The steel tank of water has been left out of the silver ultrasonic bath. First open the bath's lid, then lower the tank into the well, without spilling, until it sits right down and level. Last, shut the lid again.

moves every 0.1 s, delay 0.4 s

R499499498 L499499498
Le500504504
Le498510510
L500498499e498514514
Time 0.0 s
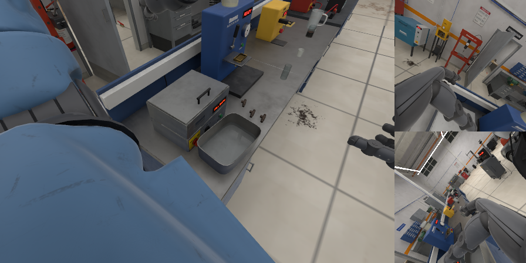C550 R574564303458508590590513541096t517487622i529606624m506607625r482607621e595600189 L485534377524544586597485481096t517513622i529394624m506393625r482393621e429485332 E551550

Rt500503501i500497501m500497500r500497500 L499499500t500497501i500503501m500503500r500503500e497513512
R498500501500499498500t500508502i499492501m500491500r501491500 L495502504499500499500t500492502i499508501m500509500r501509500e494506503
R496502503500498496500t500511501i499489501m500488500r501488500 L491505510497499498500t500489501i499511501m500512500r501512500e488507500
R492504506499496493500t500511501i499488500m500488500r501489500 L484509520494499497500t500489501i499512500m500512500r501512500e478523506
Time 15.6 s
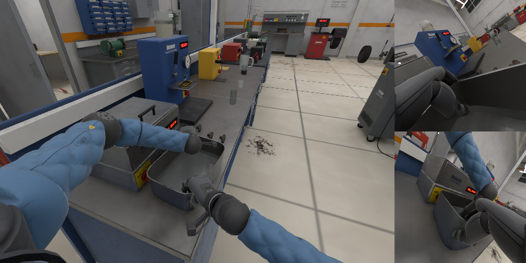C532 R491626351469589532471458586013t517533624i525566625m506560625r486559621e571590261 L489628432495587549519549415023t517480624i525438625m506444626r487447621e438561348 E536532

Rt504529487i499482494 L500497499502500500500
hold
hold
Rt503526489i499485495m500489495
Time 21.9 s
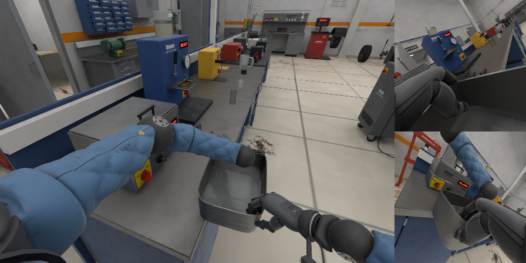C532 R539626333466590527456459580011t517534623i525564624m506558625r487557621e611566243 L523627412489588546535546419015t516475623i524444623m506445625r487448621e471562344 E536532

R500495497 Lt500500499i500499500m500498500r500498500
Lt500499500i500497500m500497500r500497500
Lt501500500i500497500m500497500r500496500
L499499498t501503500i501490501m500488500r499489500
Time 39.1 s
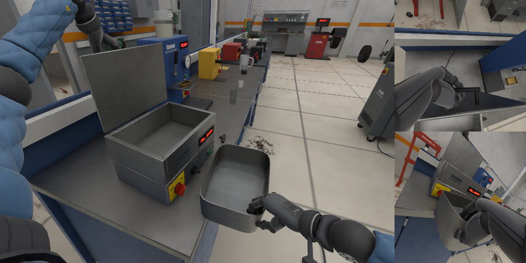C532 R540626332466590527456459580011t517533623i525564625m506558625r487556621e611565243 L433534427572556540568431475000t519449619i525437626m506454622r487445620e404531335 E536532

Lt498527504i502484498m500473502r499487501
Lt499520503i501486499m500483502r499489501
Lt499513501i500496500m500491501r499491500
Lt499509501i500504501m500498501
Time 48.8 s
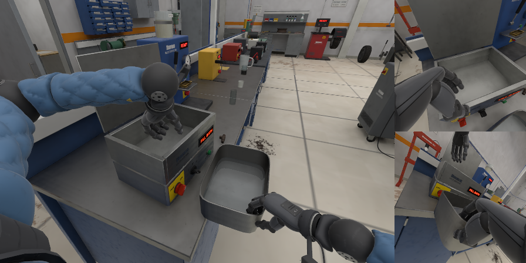C532 R539626333466590527456459580011t517533623i525563624m506557625r487555621e611565244 L478576372539587530585478452039t517481624i526425625m506426624r485425621e405539338 E536532

hold
L500501498
L500504499
L500509500
L500514501
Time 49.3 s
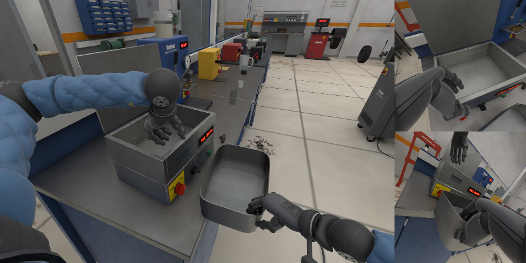C532 R539626333466590527456459580011t517533623i525563624m506557625r487555621e611565244 L480578370540587528584476451039t517481624i526425625m506426624r485425621e406539338 E536532

L499518500
L500519499
L502516498
L504512497e505499504
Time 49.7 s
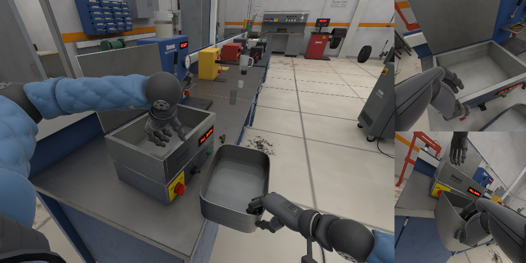C532 R539626333466590527456459580011t517533623i525563624m506557625r487555621e611565244 L480581371540587528584476451039t517481624i526425625m506426624r485425621e406540338 E536532

L506506495e509496504
L508500493500499500500e509500505
L509498492500498500500e512499507
L511499492500498500500
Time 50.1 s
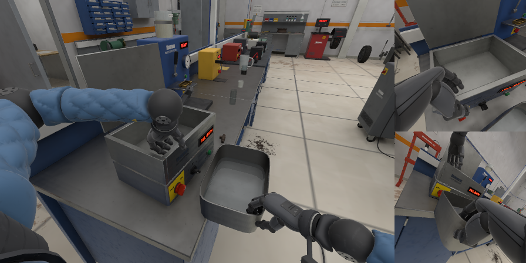C532 R539626333466590527456459580011t517533623i525563624m506557625r487555621e611565244 L480589371540587528584476451039t517481624i526425625m506426624r485425621e406543339 E536532

L513499490499498499500
L515499489499498499500r501506499
L516500488499498499500i500503499m500507499r501509499
L516500488499498499500i500504499m500508499r501510499
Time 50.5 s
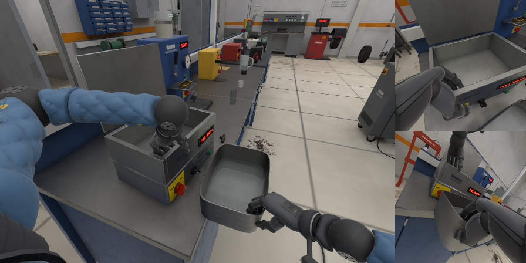C532 R539625333466590527456459580011t517533623i525563624m506557625r487555621e611565244 L483591369540587529585477453041t517481624i526425625m506423625r485422621e409542340 E536532

L516500488499498499500i500505499m500509499r501512499
L515499488499498499500i499506500m500510499r501513499
L514499488499498498500m500511498r501514498
L512500490i499506500m500511498r501515498
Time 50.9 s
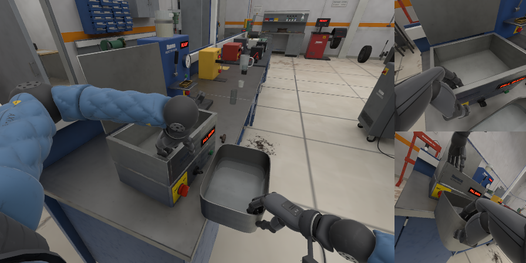C532 R540625332466590527456459580011t517533623i525563624m506557625r487555621e612565243 L487590367538587530587477456044t517481624i526422625m506420625r484418621e416541342 E536532

L510499491i499506499m500512497r501515497
Lr501516497
Li500505499m500511497
Lm500511497r501515497
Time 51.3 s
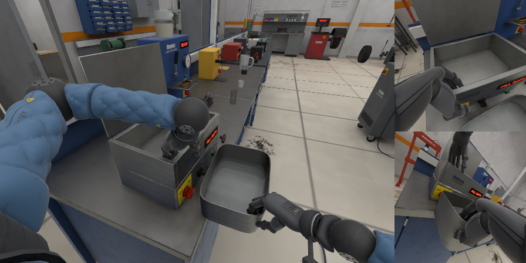C532 R540625332466590527456459580011t517533623i525563624m506557625r487555621e612565243 L491591365537587531588478458043t517481624i526423625m506421625r484419622e421540344 E536532

Lr501515497
L505498494r501515497
Lr501515497
Li500501500m500509498
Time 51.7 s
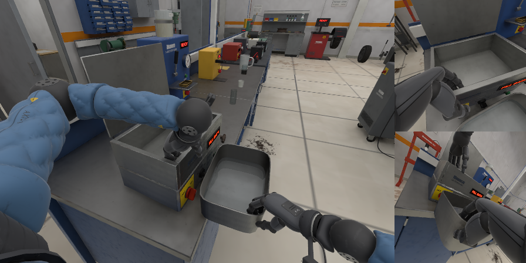C532 R540625332466590527456459580011t517533623i525563624m506557625r487555621e612565243 L492591364537587531588477459040t517481624i526426624m506424625r485422621e422540345 E536532

Lr501515496
hold
Li500499500m500508498
L503498496
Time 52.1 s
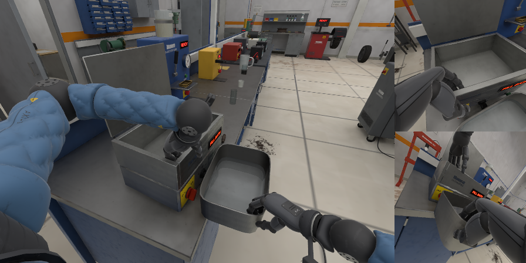C532 R540625332466590527456459580011t517533623i525563624m506557625r487555621e612565243 L492591364537587531588477458038t517481624i526428624m506426624r485424621e422541345 E536532

L501497497i500498500
L499497498m500507498
L498496500500499499500m500505498
L497493500
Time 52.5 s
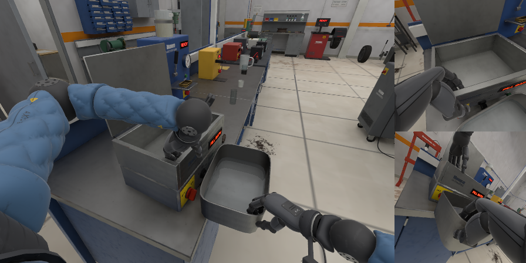C532 R540625332466590527456459580011t517533623i525563624m506557625r487555621e612565243 L492591364537587531588477458038t517481624i526428624m506426625r485424621e422541345 E536532

Rt502531486i499485494r500497499 L498487500m500501499r501509498
L499480500m500499500
Re499496502 L501476499m500495501r500505499e501485499
L501476498m500494502r500504499e502481498
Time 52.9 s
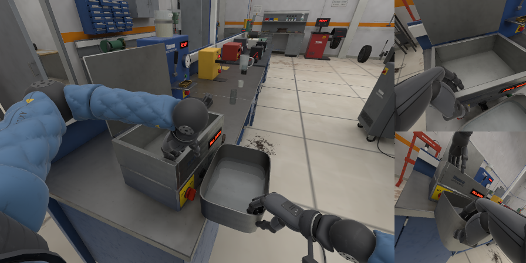C532 R540625332466590527456459580011t517533623i525563624m506557625r487555621e612565243 L490591365538587531588477458036t517481624i526426624m506430623r485429620e420541344 E536532

L502478498r500503499e502482498
L501485498r500498500e502486498
L499491499r499492502e501493499
Lr499492502e501498500
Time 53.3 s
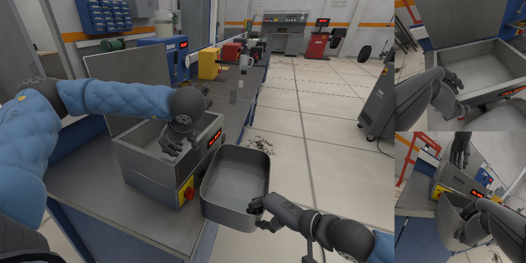C532 R539625333466590527456459580011t517533623i525563624m506557625r487555621e611565243 L489585366538587531588477459037t517481624i526426624m506430623r485431620e418538343 E536532

hold
hold
Lr500499500
Lt500498500m500501500r500501500
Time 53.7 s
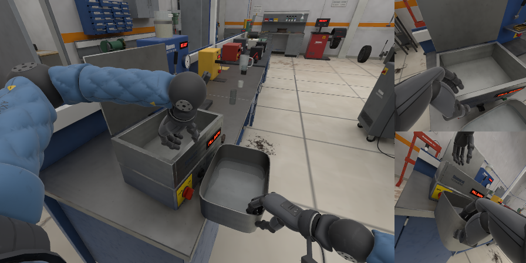C532 R539626333466590527456459580011t517533623i525563624m506557625r487555621e611565244 L489579366538587531588476459039t517481624i526426624m506426625r485431620e418532343 E536532

L504498500500502502500t500497500i500501500
L509497503501504504500t500499500i500500501r500501500e514493503
L515497507503507507500i500501500e521485503
L521497511504510510500i500501500e527483504
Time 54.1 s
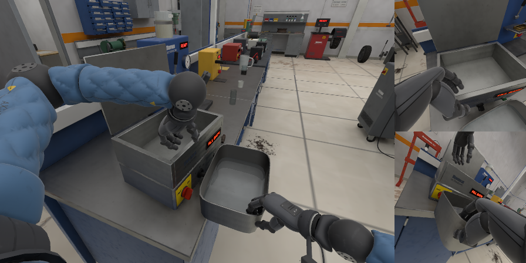C532 R539626333466590527456459580011t517533623i525563624m506557625r487555621e611565244 L489579366538587531588476459039t517481624i526426624m506426625r485426621e418532343 E536532

L524496513504512512500e532481503
L524496514505512512500e532484502
L524497514505512511500
L524497513504512511500
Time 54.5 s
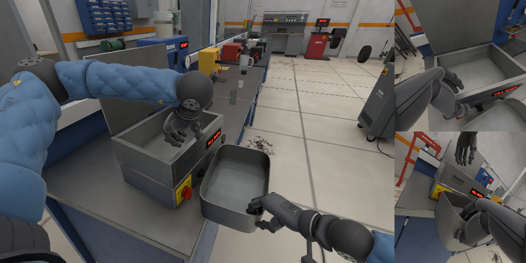C532 R539626333466590527456459580011t517533623i525563624m506557625r487555621e611565244 L493578368534589530587482453036t517479624i526426625m506426624r485427621e423528343 E536532

L524497513504512512500
L524497513505512512500
L524497513505512511500
L524498514505512511500
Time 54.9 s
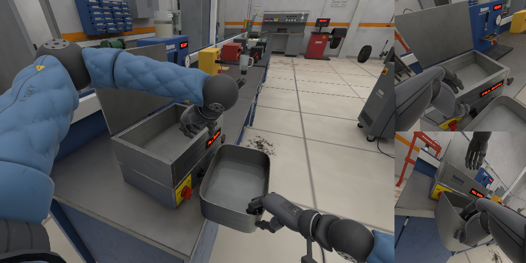C532 R539626333466590527456459580011t517533623i525563624m506557625r487555621e611565244 L503577375523592531578501438036t517480624i526427625m506427624r485427621e436522345 E536532

L523501515505512511500
L522504517504512511500
L521509520504512512500
L519514522505512512500
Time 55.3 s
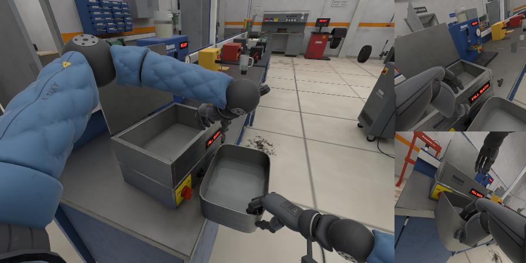C532 R539625333466590527456459580011t517533623i525563624m506557625r487555621e611565244 L514577382512593533563519425036t517480624i526427625m506427624r485427621e448520345 E536532

L517519524505511511500
L516523527504511510500
L514526527504511509500
L512527525504510509500
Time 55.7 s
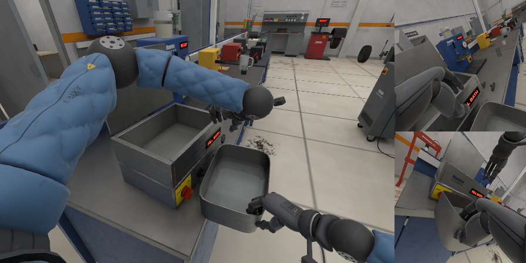C532 R539625333466590527456459580011t517533623i525563624m506557625r487555621e611565244 L524579391501593538544534417036t517480624i526427625m506427624r485427621e459521344 E536532

L508527520503508507500
L504528514502505504500
L500528508
L498526504501501500500
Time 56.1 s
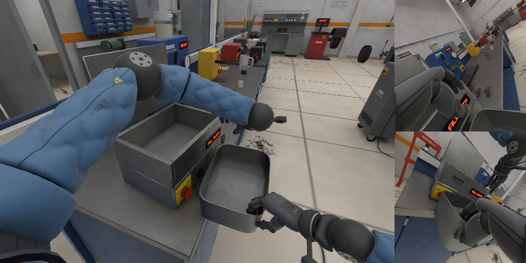C532 R539625333466590527456459580011t517533623i525563624m506557625r487555621e611565244 L531590403493590544523544413036t517480624i526427625m506427624r485427621e468528344 E536532

L497521502
L497516500
L498508499
L499502499
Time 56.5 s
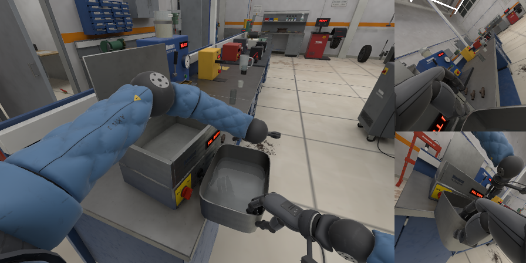C532 R539625333466590527456459580011t517533623i525563624m506557625r487555621e611565243 L533602410490588547512548413036t517480624i526427625m506427624r485427621e473537344 E536532

hold
hold
hold
hold
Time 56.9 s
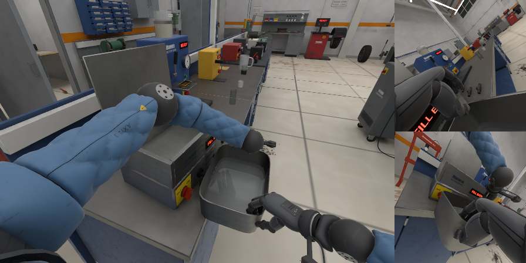C532 R539625333466590527456459580011t517533623i525563624m506557625r487555621e611565243 L533610411490587548511549413036t517480624i526427625m506427624r485427621e474542344 E536532

hold
L498498499
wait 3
L498502500
L496508501
L495512501
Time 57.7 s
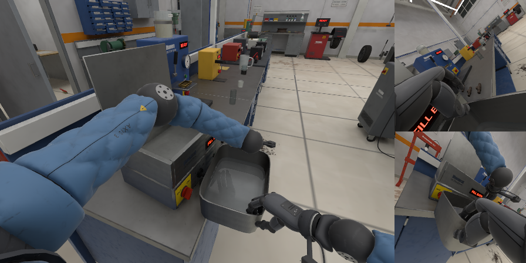C532 R539625333466590527456459580011t517533623i525563624m506557625r487555621e611565243 L533610411490587548511549413036t517480624i526427625m506427624r485427621e474542344 E536532

L495514501
L497516500
L499516499
L498517499
L498516499
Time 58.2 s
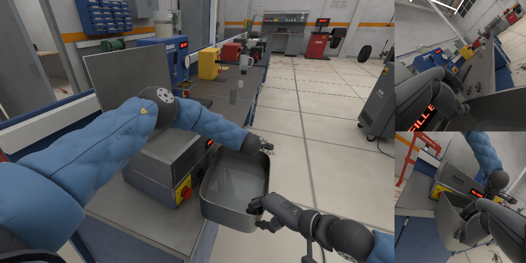C532 R539625333466590527456459580011t517533623i525563624m506557625r487555621e611565243 L532614412490587548511549413036t517480624i526427625m506427624r485427621e474544344 E536532

L498514499
L499510499
L498505499
hold
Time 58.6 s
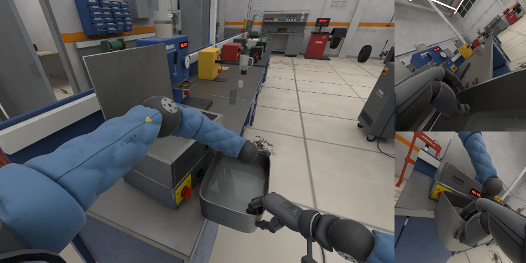C532 R539625333466590527456459580011t517533623i525563624m506557625r487555621e611565243 L531622412490587548511549413036t517480624i526427625m506427624r485427621e476550344 E536532

Lr500499500
hold
Lt500497500i500503500m500503500r500502500
Lt500495500i500505500m500505500r500505500
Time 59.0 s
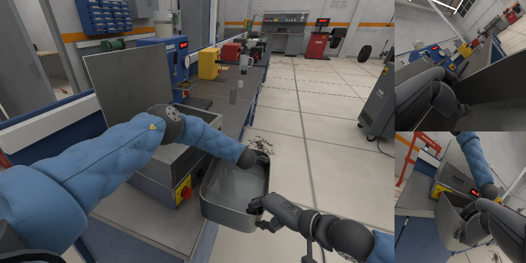C532 R539625333466590527456459580011t517533623i525563624m506557625r487555621e611565243 L531627412490587548511549413036t517480624i526427625m506427624r485427621e477554343 E536532

Lm500505500
Lt500496500i500505500m500505500r500505500
Lt500501500i500505500m500505500r500505500
Li500505500m500505500r500505500
Li500505500m500505500r500505500
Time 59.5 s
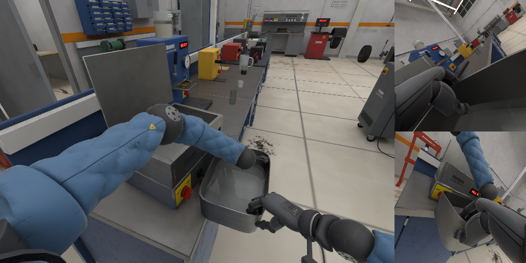C532 R539625333466590527456459580011t517533623i525563624m506557625r487555621e611565243 L531627412490587548511549413030t517477624i526431625m506430625r485431621e477554343 E536532

Li500505500m500505500r500505500
Li500505500m500505500r500505500
Li500501500m500505500r500505500
Li500499500m500505500r500505500
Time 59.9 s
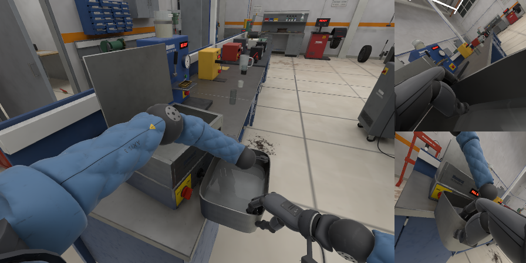C532 R539625333466590527456459580011t517533623i525563624m506557625r487555621e611565243 L531627412490587548511549413024t517477624i525436625m506436625r486437621e477554343 E536532

Lm500505500r500505500
Lt501486497i499508498m500503498
Lt502474493i499515495m500506496
Lt502475493m500506496r500504498
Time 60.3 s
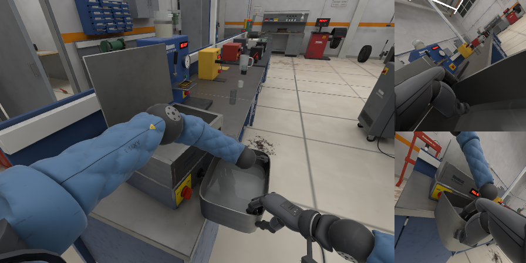C532 R539625333466590527456459580011t517533623i525563624m506557625r487555621e611565243 L531627413490587548511549413020t517477624i525439625m506442625r487443621e477553343 E536532

Lt502476493m500508496r500505498
Lt503475492i499511497m500509496
Lt503472490i499512495m500510495r500505498
Lt504469488i499514494m500510495r500506497
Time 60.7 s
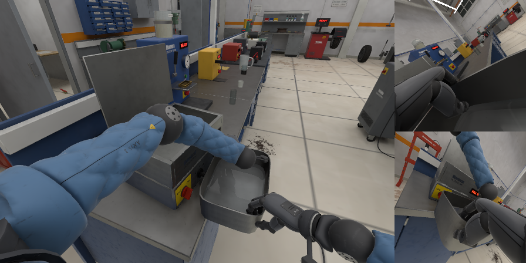C532 R539626332466590527456459580011t517533623i525563624m506557625r487555621e611565243 L531627412490588547511548413014t517473623i524444624m506443625r487446621e477553343 E536532

Ri500486495r500498499 Lt504467487i499515494m500511495
R499493499 L500496498i499513495
R500491499 L500494498
R500488499 L501491498
R500486498 L501488497
